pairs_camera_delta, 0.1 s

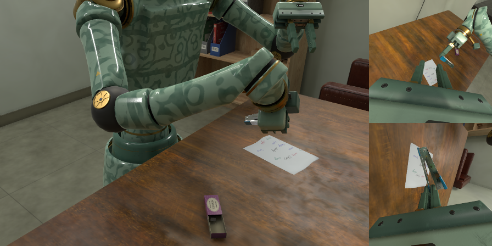R 217 -4 725, 44 36 82, 16 -93 33, 4. L 284 -182 789, 0 90 -43, -100 0 -2, 30. Camera 445, 1 -89 -45

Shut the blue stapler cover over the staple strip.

R: position x=-9 y=+22 z=-8 rotation rx=-13.4 ry=-8.4 rz=-2.5 grip=-3 | L: position x=+4 y=-7 z=+5 rotation rx=+0.1 ry=+0.0 rz=+0.0
